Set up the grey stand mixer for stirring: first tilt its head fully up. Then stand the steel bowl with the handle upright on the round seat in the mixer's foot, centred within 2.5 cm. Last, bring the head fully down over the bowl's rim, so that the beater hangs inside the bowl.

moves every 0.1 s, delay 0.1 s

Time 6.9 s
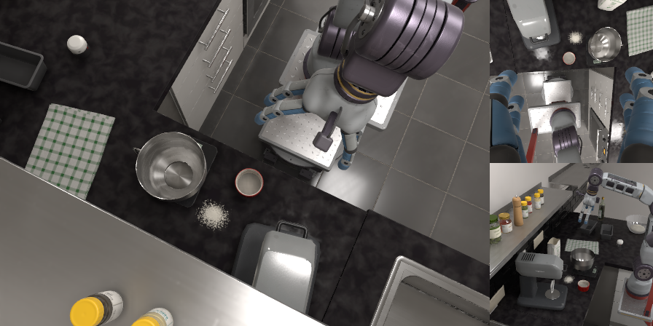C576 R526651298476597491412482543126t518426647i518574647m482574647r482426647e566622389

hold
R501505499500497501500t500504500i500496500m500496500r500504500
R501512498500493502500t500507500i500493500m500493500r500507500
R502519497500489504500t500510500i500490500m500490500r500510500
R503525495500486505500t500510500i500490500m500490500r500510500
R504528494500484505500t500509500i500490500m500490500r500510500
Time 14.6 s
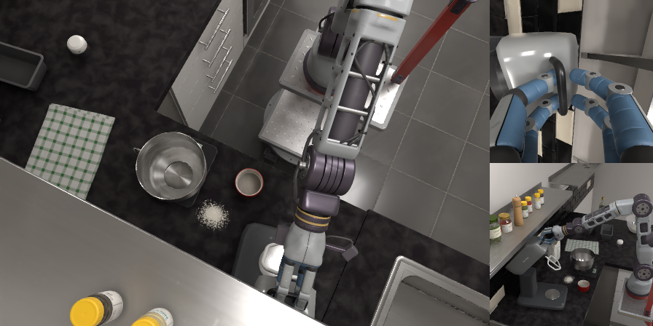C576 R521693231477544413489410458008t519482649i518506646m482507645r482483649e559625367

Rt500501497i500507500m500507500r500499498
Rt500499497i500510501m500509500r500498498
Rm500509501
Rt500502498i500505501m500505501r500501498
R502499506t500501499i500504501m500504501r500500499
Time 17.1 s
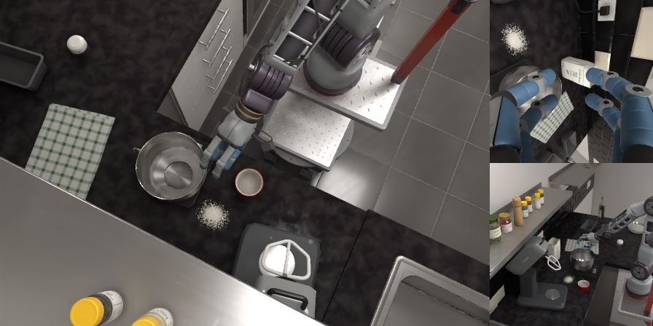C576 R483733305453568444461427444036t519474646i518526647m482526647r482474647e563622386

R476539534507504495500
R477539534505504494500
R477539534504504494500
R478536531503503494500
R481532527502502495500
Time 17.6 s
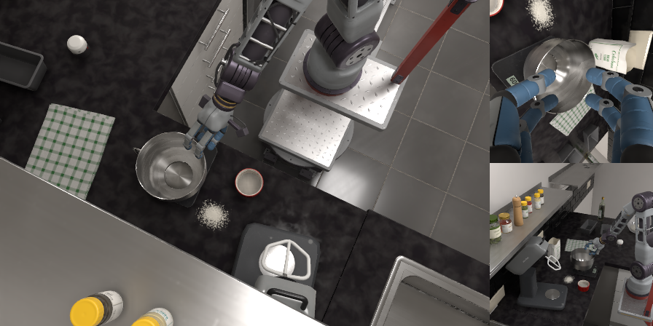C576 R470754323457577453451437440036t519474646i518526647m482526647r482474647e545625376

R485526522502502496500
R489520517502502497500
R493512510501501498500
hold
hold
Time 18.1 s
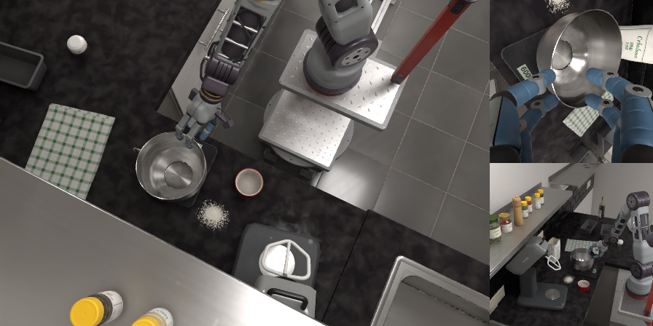C576 R464765332461581456446441440036t519474646i518526647m482526647r482474647e529630374

R500499500
hold
R500502500
R500509500
R500517500
R500523501
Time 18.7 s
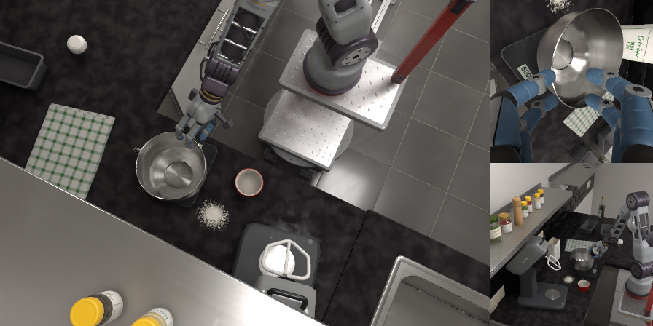C576 R464766332461581456446441440036t519474646i518526647m482526647r482474647e527630374

R500526501t500502500i500498500m500498500r500502500
R499528501t500504500i500495500m500495500r500505500
R499529500t500504500
R500527500t500501500i500499500m500499500r500502500
R500525500t500509497i500487496m500487496r500513496
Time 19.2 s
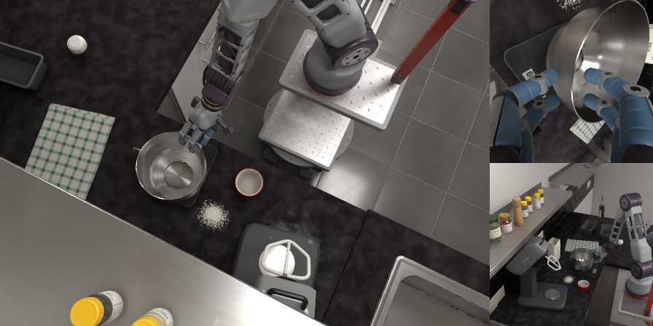C576 R464780332461581456446441440029t519477646i518522647m482523647r482478647e513638369

R500520501t500501500i500499500m500498500r500502500
R500514500t500503501i500496501m500496501r500504501
R500507500t500501502i500499502m500499502r500501502
Rt500503501i500497501m500497501r500504501
Rt500505500i500495500m500495500r500505500
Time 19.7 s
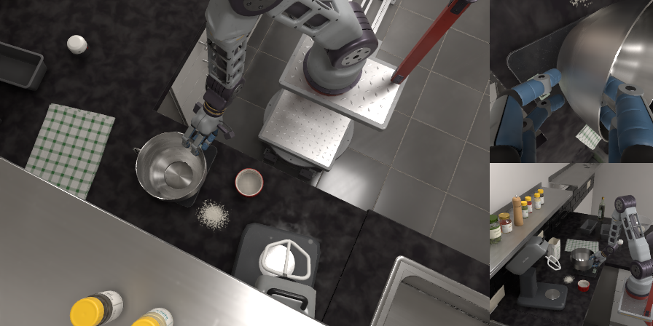C576 R464789332461581456446441440020t519481647i518517647m482517647r482483647e504645366

Rt500506500i500495500m500494500r500506500
Rt500506500i500494500m500494500r500506500
Rt500505500i500495500m500494500r500506500
Rt500505500i500494500m500499500r500506500
Rt500509496i500488494m500487494r500514494
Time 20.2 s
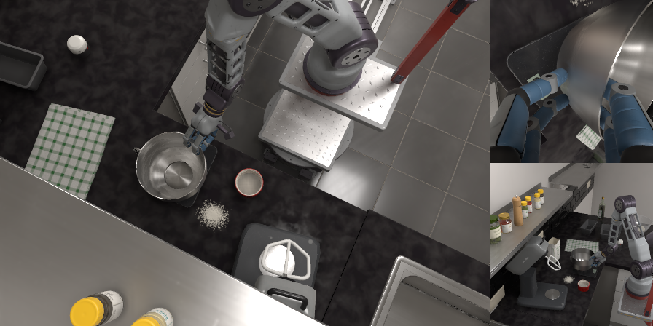C576 R464789332461581456446441440006t519489647i518511647m482511647r482490647e504645366

R500499500t500522488i500470482m500469481r500531480
R500494500t500532477i500458466m500456466r500544463
R500487500t500533477i500457465m500456465r500545462
R500478499t499531478
R500473500
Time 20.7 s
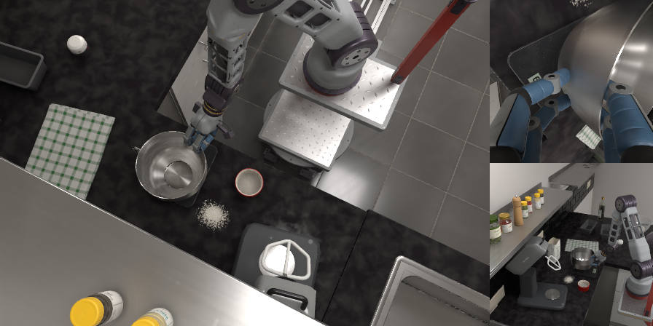C576 R464787332462582457445443439000t519493645i518507645m482507645r482493646e506643366

R500473500498500502500
R500478501
R500487500
hold
hold
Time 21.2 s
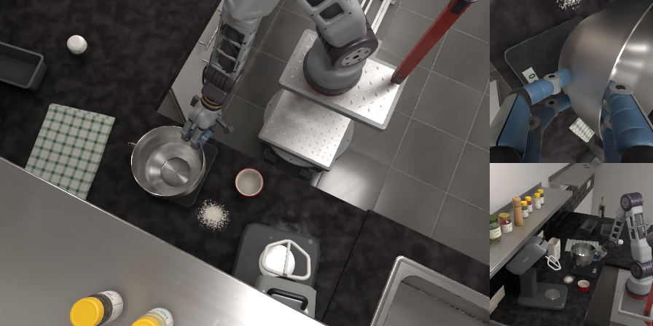C576 R464776332461582457445442439000t519493645i518507645m482507645r482493646e517636370

hold
R500498499
R504497492498499502500
R508497485498497502500
R512496477498496502500
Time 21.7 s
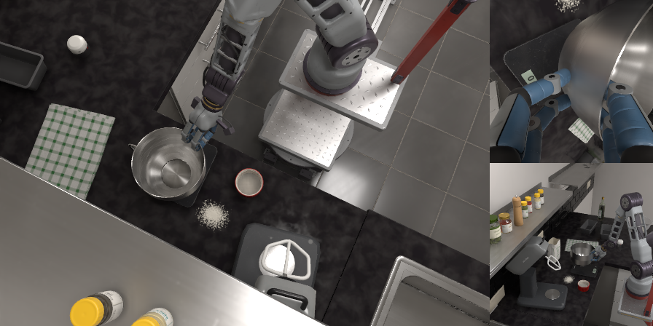C576 R465776330461581456446442439000t519493645i518507645m482507645r482493646e517636369

R515496471498496502500
R521496464498495501500
R524496460498493501500
R528495458498492501500
R530495457499492501500
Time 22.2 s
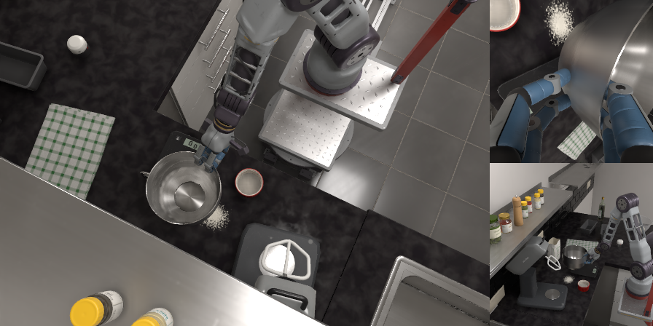C576 R475775313466581452453441434000t519493645i518507645m482507645r482493646e522635361

R533496458499492501500t499529480r500544462
R534496459498492502500
R536497462498492501500
R538497463498492501500
R541497466498492501500
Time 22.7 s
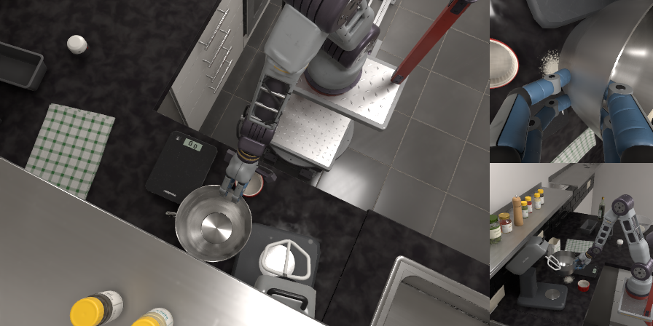C576 R494774291472581449462442428000t519493645i518507645m482507645r482493646e532635351

R543497468498492501500
R544498471498492501500
R545499473498492501500
R545500478498492500500
R542503482498493500500
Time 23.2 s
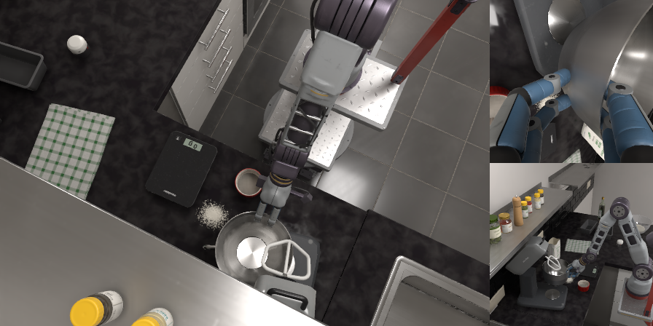C576 R515774277479581446472442424000t519493645i518507645m482507645r482493646e543635343

R533510487498495500500
R524516491498497501500
R514517495498498501500
R508516497499499499500t499523486i500466476m500465476r500536474
R503512498t500508496i500487494m500486494r500514493
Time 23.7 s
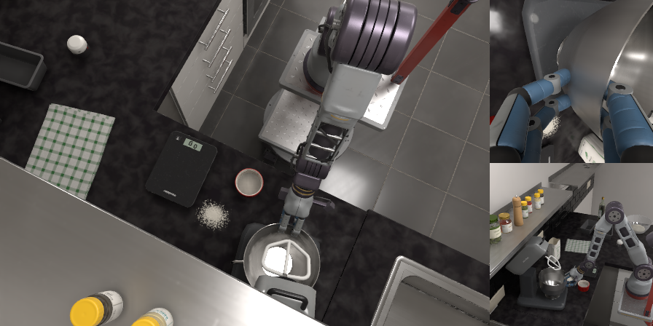C576 R532781271483581444478442421000t519493645i518507645m482507645r482493646e549639333

R501508499t500499500i500499500m500500501r500500501
R500503501i500501500m500501500r500499500
hold
Rt500500499i500500499m500500499r500500499
Rt500498499i500502499m500501499r500498499
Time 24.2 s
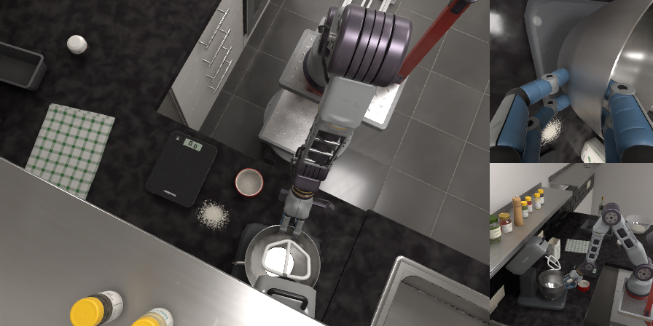C576 R532784270484581444478442422003t519491645i518509646m482510646r482491646e548642329

Rt500492500i500508500m500507499r500491500
Rt499486501i500513500m500512499r500485500
Ri500513501m500515500r500487501
Rt500494501i500508501m500509501r500493501
R500499500m500503501
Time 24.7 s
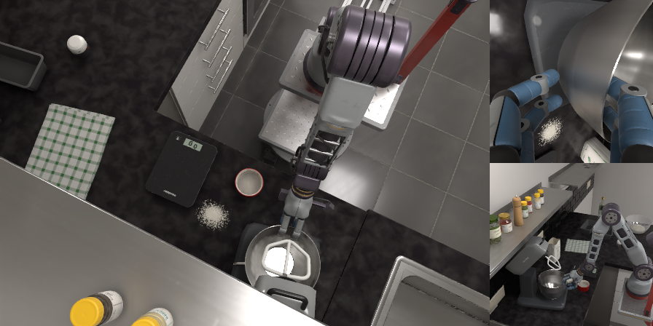C576 R532784270484581444478441422028t518477646i518521646m482523646r482478646e548642329

R500493500t500498501i500503500m500501501r500498500
R500484500i500502500r500498500
R500474500
R500468500
R501462503499499499500
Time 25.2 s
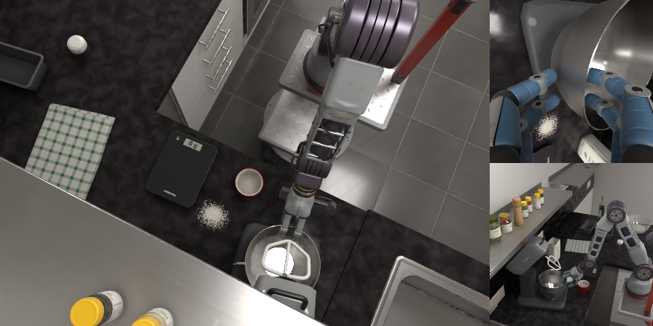C576 R532776270484581444478441422034t518475647i518525646m482525647r482476647e550638335

R502458506498499499500
R503453511497499500500
R504451513496499501500
R503449513495498502500
R502448508494498503500
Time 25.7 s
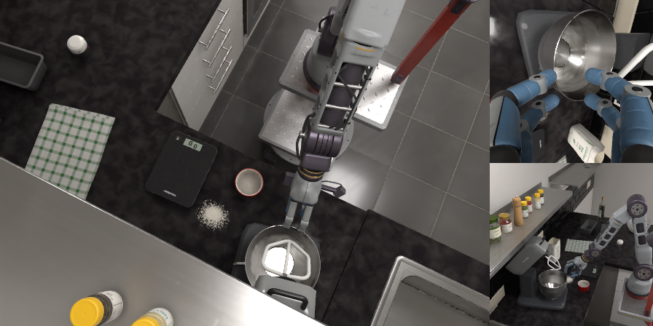C576 R533752275485578439479437425034t518475647i518525646m482525647r482475647e557626361

R501447504493499504500
R501447500492500504500
R500447496492501503500
R499448494492502502500
R497449490491502502500
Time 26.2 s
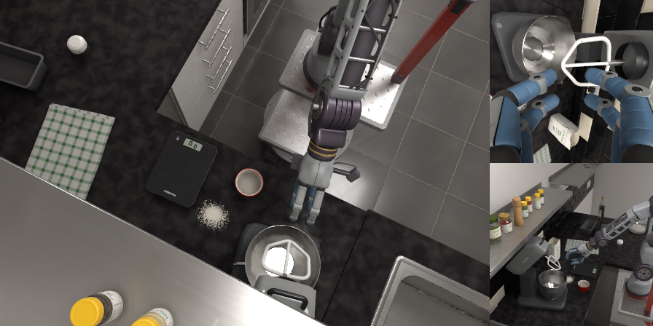C576 R533724275481568429484427434034t518475647i518525646m482525647r482475647e565622389

R495449486490502502500
R493452480491501503500
R492456475491500503500
R490462468491500503500
R488467464492499502500
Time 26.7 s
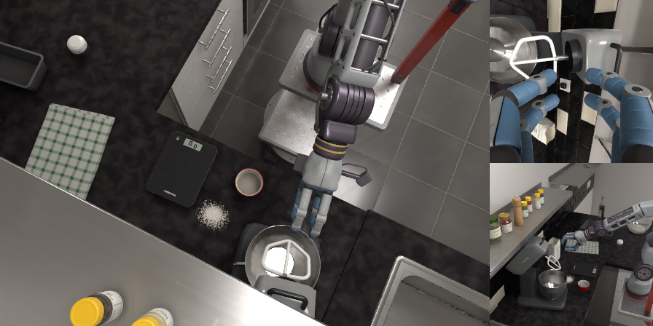C576 R531699265477555419486416447034t518475647i518525646m482525647r482475647e568623398

R488476464493499502500
R489483467494499501500
R491489474495499501500
R493494481496499501500
R496497490
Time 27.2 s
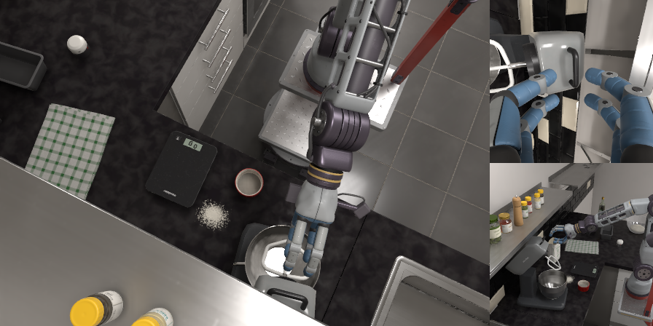C576 R526689248477545414488411456034t518475647i518525646m482525647r482475647e565622386

hold
hold
hold
R498504494t500502500i500499500m500498500r500502500
R496507487t500506500i500495500m500495500r500505500
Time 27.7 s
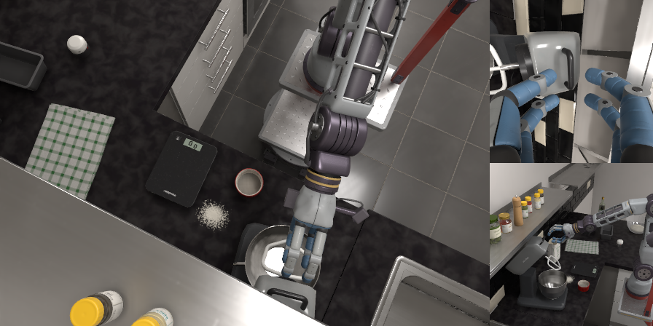C576 R525688246477544413489410457034t518475647i518525646m482525647r482475647e564622384

R495509483m500495500r500505500
R496508483i500495500m500496500r500504500
R496509483t500504498i500495498m500494498r500506498
R495509484t500502500i500499500m500499500r500502500
R496507486t500505500i500497500m500496500r500504500
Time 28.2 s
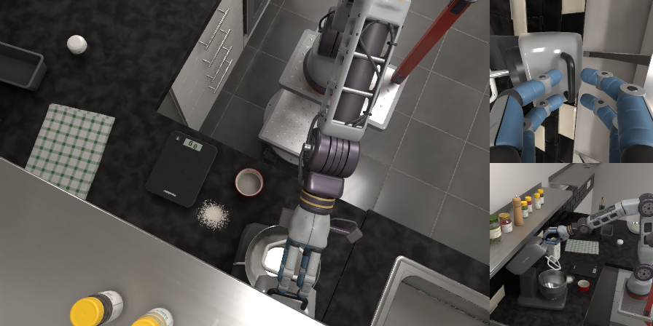C576 R523693237477544413489410457020t518482646i518518646m482518646r482482646e561623374

R497506488t500503501i500497501m500497501r500503501
R498504493t500504500m500496500r500504500
Rt500505500i500496500m500495500r500505500
Rt500505500i500495500m500495500r500505500
Rt500505500m500495500r500505500
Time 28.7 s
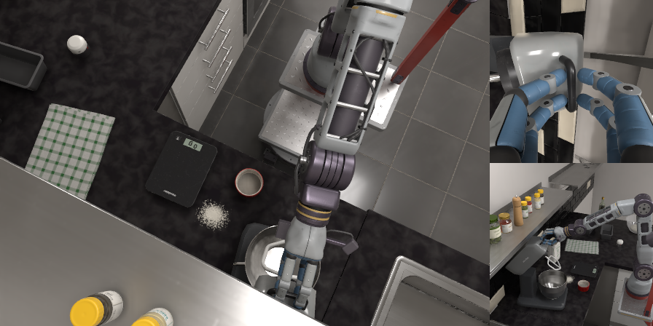C576 R522695233477544413489410457010t518488647i518515646m482514647r482487647e560624369

Rt500499500i500495500m500498500r500505500
Rt500502499i500499499m500498499r500502499
R500500500500499500500t500506497i500493497m500492496r500508496
R501502503t500511495i500488494m500486493r500514493
R502504507501500500500t500513495i500484493m500483493r500517492
R504508514502500499500t500511495m500483492
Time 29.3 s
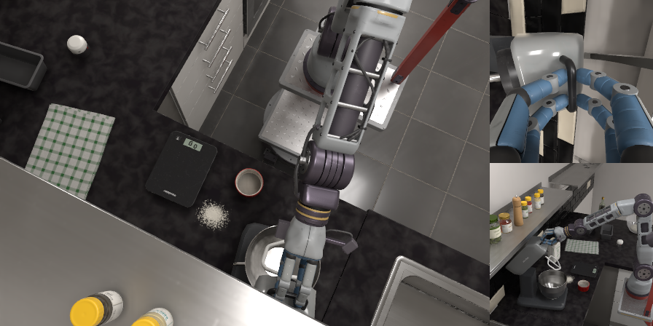C576 R522695234478544413489410457005t518491646i518512646m482512646r482490646e560624369

R506512521504500499500m500482492
R508518528505500499500i500483492
R509523531506500498500
R510528534506501498500i500484493m500483493
R510532534507501498500
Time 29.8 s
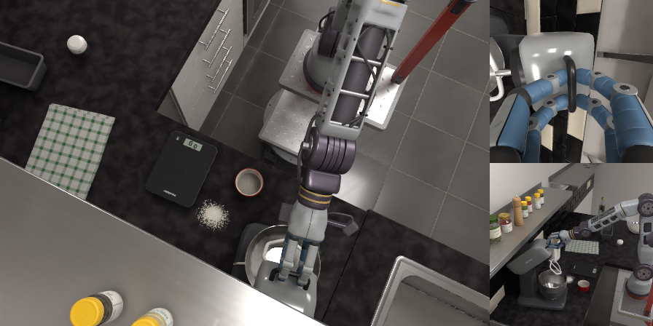C576 R525703244479550416488413452004t518491646i518511645m482511646r482490646e561623375

R510536533507500498500i500486495m500485494
R509537531507500498500
R508539529507500498500
R508540526508500497500
R507539523508500497500
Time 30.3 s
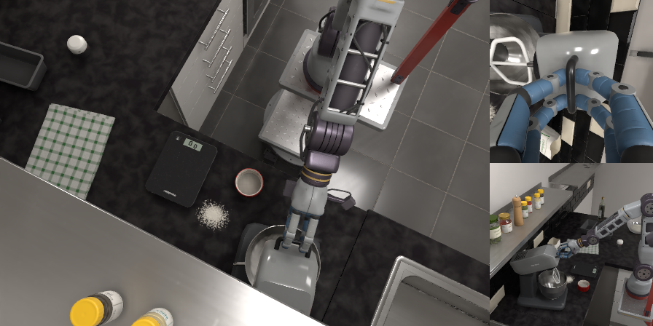C576 R529721259480559422485419443002t518491646i518509645m482510646r482490647e562623377

R506538521507500498500
R506535518506500498500m500484493
R505532515506500498500
R504528513505501499500t500506497i500487493m500483492r500509495
R504524511504501499500m500483492r500508496
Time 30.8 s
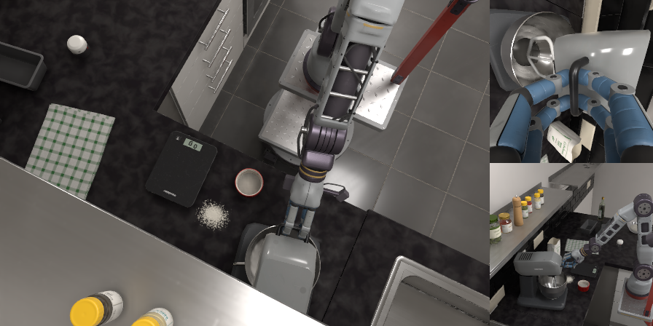C576 R531740267482568429483427434000t518496644i518509646m482510646r482496644e559624369

R503519510r500507496
R503513509t500504498i500491496m500487494r500505497
R502508507501500500500t500502499i500497499m500496498r500502499
R502504506t500500499i500501500m500501500r500499500
Rt500499500
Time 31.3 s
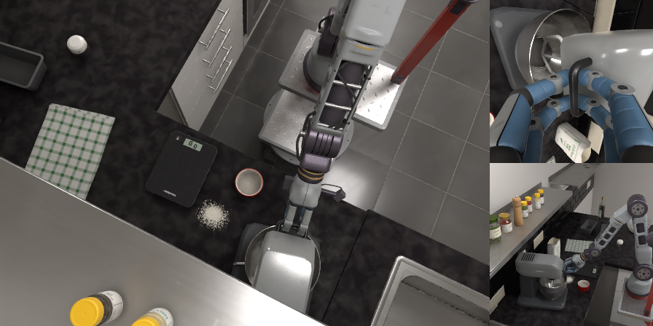C576 R531749269482570431482429432000t518496644i518509645m482510646r482496644e557626362

Rt500498500i500499499m500499499r500498500
Ri500498499m500498499r500498500
R501501503t500496500i500499498m500499498r500496500
Rt500492501i500504499m500503499r500491501
Rt500490502i500505499m500504499r500490502
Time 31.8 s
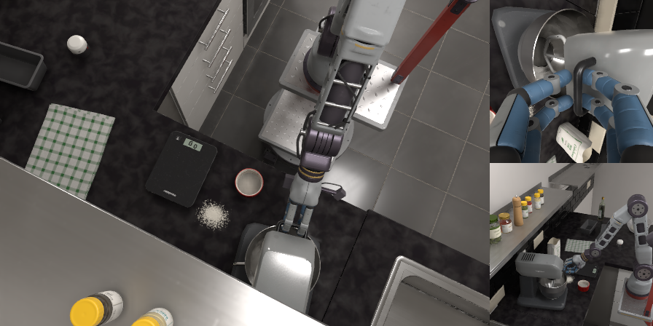C576 R531750270482571432482429432006t518493644i518514646m482516647r482493644e557626362

Rt500492502i500506500r500491502
R501499502
R502493505t500495501i500506500m500504499r500494501
R503486509i500502500m500503499
R504478514501501501500t500494500i500504500m500505498r500494500
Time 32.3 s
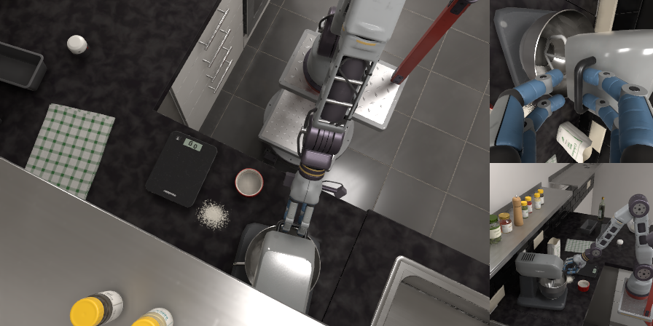C576 R532748272482571432482429431024t518482647i518522646m482522646r482482646e558625364

R504472515502501500500t500492500i500506501m500507500r500492500
R505463517504500500500t500490500i500509501m500509501r500490500
R504457517506499500500t500489500i500511500m500510501r500488500
R505456516508499499500t500489500i500512500m500510501r500488500
R504460513508499498500t500489500i500512500m500511500r500488500
